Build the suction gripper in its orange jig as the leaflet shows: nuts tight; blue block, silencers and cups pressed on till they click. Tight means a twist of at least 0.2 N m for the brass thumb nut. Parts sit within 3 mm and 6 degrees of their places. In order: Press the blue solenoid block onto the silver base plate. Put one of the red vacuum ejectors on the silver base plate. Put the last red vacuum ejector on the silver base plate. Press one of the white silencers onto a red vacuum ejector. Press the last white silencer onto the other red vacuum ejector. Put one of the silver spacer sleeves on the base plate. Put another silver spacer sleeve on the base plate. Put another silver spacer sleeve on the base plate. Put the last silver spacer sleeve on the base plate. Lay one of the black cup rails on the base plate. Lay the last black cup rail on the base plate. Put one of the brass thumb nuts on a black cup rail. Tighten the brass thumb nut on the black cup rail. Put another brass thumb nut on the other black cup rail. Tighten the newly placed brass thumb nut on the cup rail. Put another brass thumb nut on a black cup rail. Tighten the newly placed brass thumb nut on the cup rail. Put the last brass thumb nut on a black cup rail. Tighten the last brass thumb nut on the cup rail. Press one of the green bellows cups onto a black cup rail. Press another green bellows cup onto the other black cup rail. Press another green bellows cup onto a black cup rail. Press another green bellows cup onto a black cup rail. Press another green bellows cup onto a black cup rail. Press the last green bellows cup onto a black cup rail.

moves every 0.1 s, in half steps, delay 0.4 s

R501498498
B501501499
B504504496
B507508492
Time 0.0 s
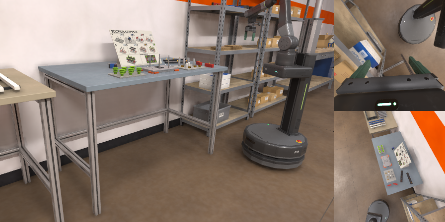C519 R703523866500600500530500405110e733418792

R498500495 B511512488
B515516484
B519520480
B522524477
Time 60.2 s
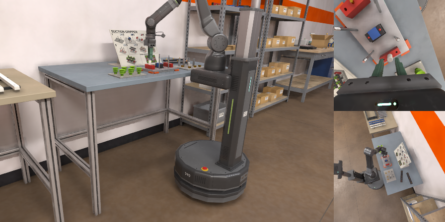C519 R474553675500600500528500404031e534426662

R578500572500540500500
R578502572500542500500
R578502572500540500500
R578502572501540498500
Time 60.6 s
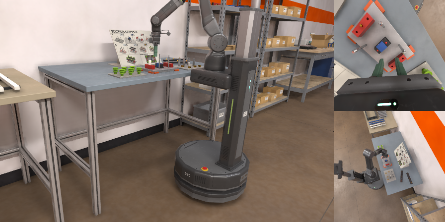C519 R484551685500600500509500400031e541422666

R578502572501542498500
R578504572503542499500
R577504574502540501500
R578504572500540500500
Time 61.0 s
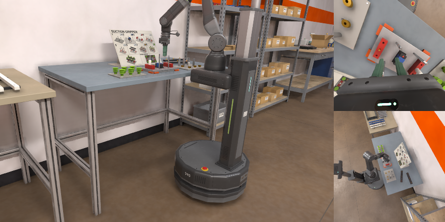C519 R501551700500600499479499402031e549419672

R578504572501540498500
R577504574503540499500
R573504572503540499500
R572504567501538498500
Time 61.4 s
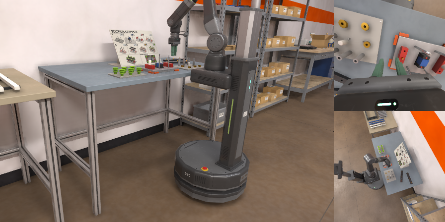C519 R518552716499600499449499414031e556418678

R564506561501534498500
R555508552501528498500
R544508542501522498500
R535508533501518498500
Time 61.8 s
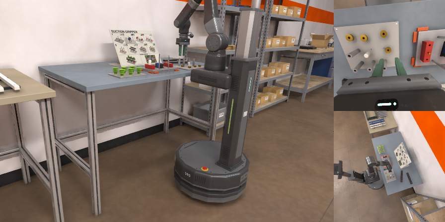C519 R534553732499600500426499433031e560418685

R526510524501514498500
R517510515503508499500
R509506509502504501500
R504504504500504500500
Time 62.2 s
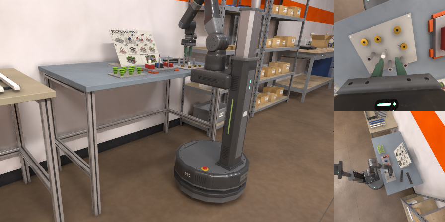C519 R545555742500600499414499449031e563419693

R502504501
hold
R501500498
hold
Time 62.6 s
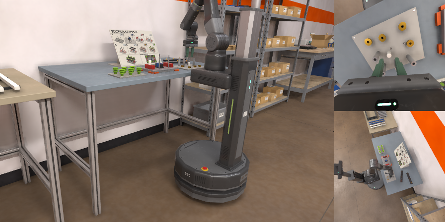C519 R548556745499600500411500454031e563420697

hold
R501510498
R501522498
R500532500
R500538500
R501540498
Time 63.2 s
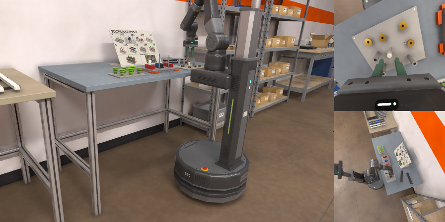C519 R549557745500600500411500455031e562420697

R499538497
R499528497
R501516498
hold
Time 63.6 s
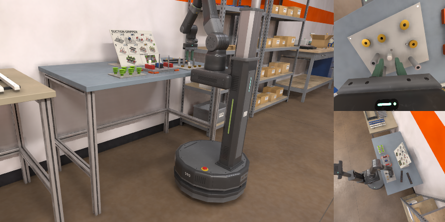C519 R549564746500600500411500455031e559423703

R501500498
hold
hold
hold
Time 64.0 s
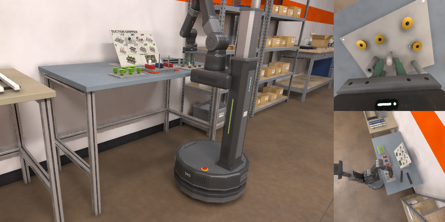C519 R548570745500600500411500455031e555427708

hold
hold
hold
R499498497500500500468
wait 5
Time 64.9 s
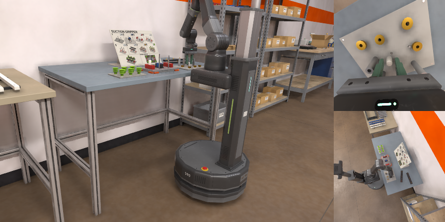C519 R548570745500600500411500455031e555427708

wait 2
R501474498
R499448497
R492446489
R479460479
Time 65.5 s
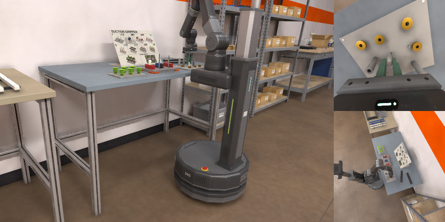C519 R548570745500600500411500455016e555427708

R464472464500498500500
R451480451
R436486439
R427490430
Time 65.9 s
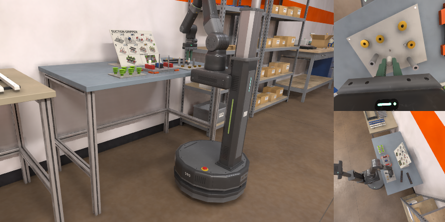C519 R547561744500600500411500455016e559422701

R423494426
R423496426
R427496430
R432494435
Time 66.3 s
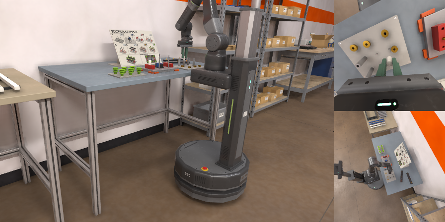C519 R535557733500600500411501454016e558420691

R441494444
R450494453
R461494463
R470496471
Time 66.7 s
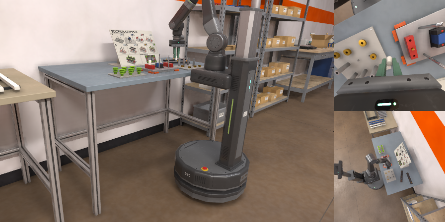C519 R519556717501600501411501454016e553419682

R480496481
R488498488
R495498493
R497500496
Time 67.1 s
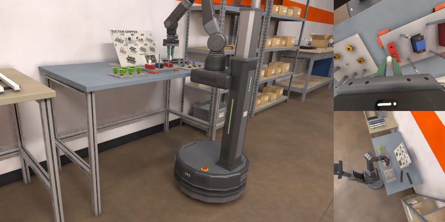C519 R509555708500600500411500454016e550419677

R501504498
R500508500
R500508500
hold
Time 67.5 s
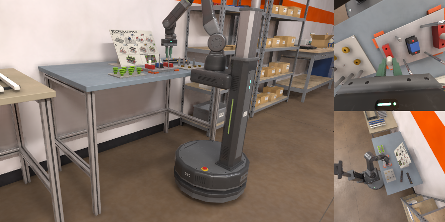C519 R506554705500600500411500454016e549420675

R503502499
hold
hold
R502500501
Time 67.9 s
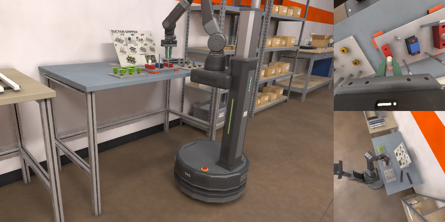C519 R506556705500600500411500454016e548420676

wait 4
R503504499
R503508499
R502510501
R500510500
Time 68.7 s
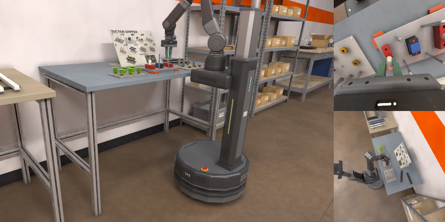C519 R506556705500600500411500454016e547420676

R500512500
R501514498
R503516499
R503518499
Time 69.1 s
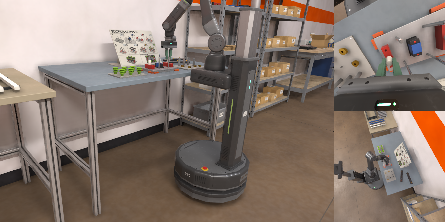C519 R506558705500600500411500454016e546421676

hold
hold
R503508499
R503500499
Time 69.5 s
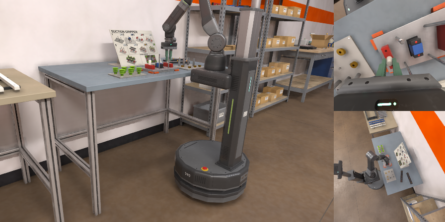C519 R506560705500600500411500454016e544422677

R503498499
hold
hold
R500498500500500500521
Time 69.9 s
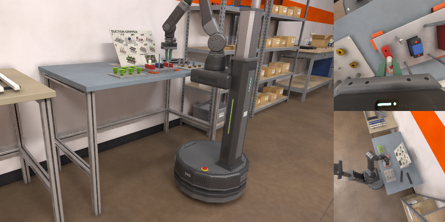C519 R506560705500600500411500454016e544422677

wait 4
R503498499
R503486499
R502462501
R506454505
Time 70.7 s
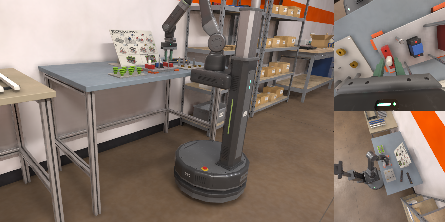C519 R506560705500600500411500454037e544422677

R513464515500498500500
R521478530500494500500
R529488546500488500500
R539494562500484500500
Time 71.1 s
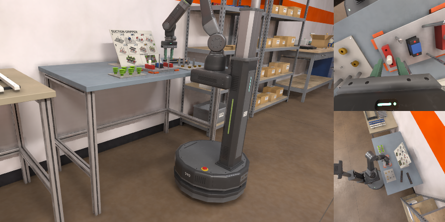C519 R506556705500600500411500454037e548420676

R546498574500482500500
R550502579501482498500
R549504576503482499500
R544506569502484501500
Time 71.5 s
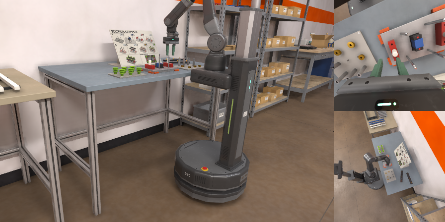C519 R510551711500600500413500450037e554418677

R538508559500486500500
R531510546501488498500
R522510536503492499500
R518508527503494499500
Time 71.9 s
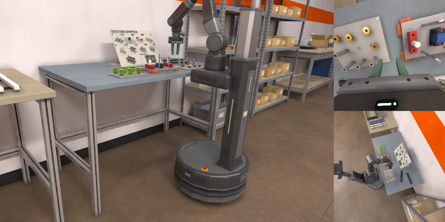C519 R520551728500600500421500439037e556419684

R513508518501496498500
R507508508500498500500
R503506504
R502504501
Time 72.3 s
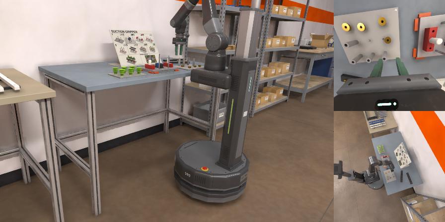C519 R526553738499600500426499432037e556420691

hold
hold
hold
R503512499500498500500
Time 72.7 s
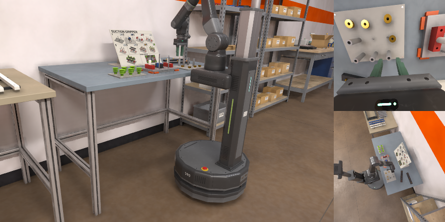C519 R528555741500600500428500431037e555421694

R503526499
R503536499
R501540498
R501532498
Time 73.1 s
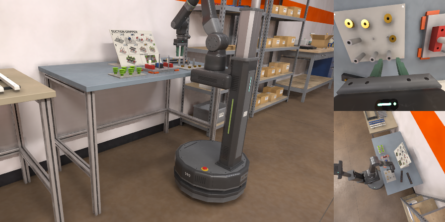C519 R528555741500600500428500431037e555421694

R500518500
hold
hold
hold
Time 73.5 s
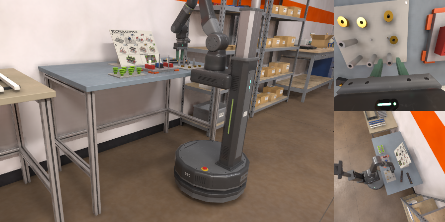C519 R528563741500600500428500430037e550425699

R501500498500500500462
hold
hold
hold
hold
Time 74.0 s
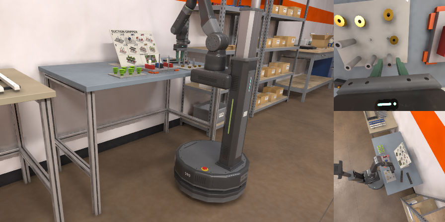C519 R528565742500600500428500430037e548426700

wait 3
R503472499
R502448496
R495440487
R486446475
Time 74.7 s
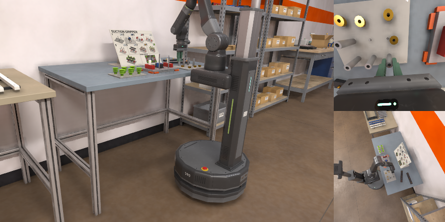C519 R528565742500600500428500430017e548426700

R477454457
R469462440
R461470425
R452476416
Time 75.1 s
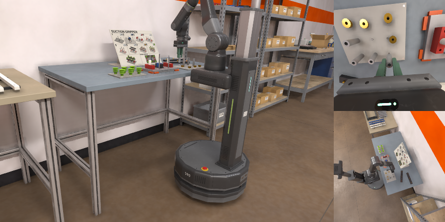C519 R528556740500600500428500430017e554422694

R451480411
R452482409
R452484409
R449484410
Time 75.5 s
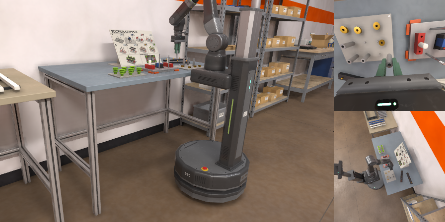C519 R521548729500600500428500430017e559418683

R449484410
R451482411
R453482414
R457482420
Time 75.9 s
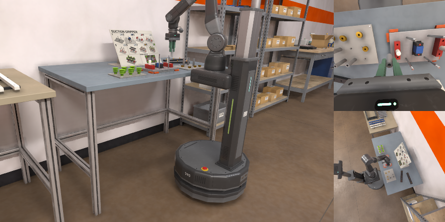C519 R510544709500600501428501430017e561416673

R461480431
R468480444
R475484456
R481488466
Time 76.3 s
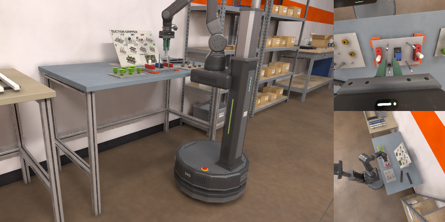C519 R500540690500600501428501430017e561416667

R487494476
R492498485
R496500494
R499500497
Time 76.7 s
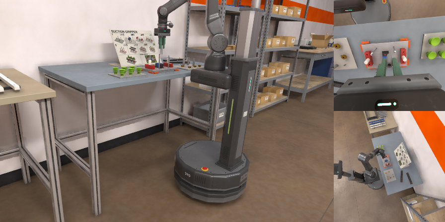C519 R492536677500600500428500430017e560416664

R501504498
R501508498
R502508501
hold
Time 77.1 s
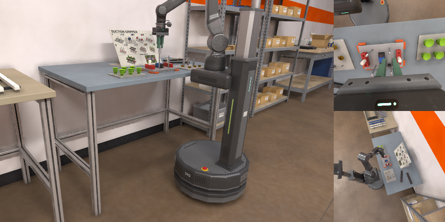C519 R490536673500600500428500430017e559416663

R502502501
hold
hold
hold
